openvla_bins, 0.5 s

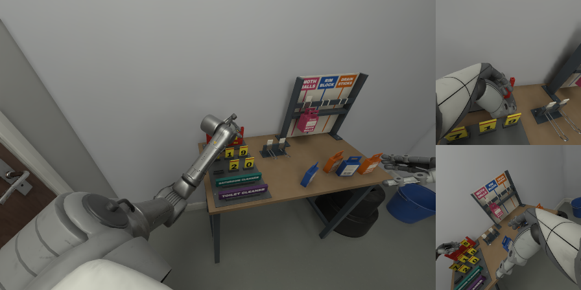R 478 68 460, -69 6 72, 65 -40 65, 104, tips 9 -10 133, 25 112 135, 7 113 135, -11 113 131. L 109 -61 852, 69 46 55, 19 62 -76, 29, tips 15 -28 134, 25 -73 135, 6 -74 135, -11 -79 131. Base. Head 36 39. Camera 649, 0 -78 -63

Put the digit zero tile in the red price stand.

128 128 128 128 128 128 255 128 128 128 128 128 128 128 128 128 128 128 128 139 196 89 128 128 128 73 128 128 128 128 128 128 128 128 128 128 131 128 128 128 128 128 128
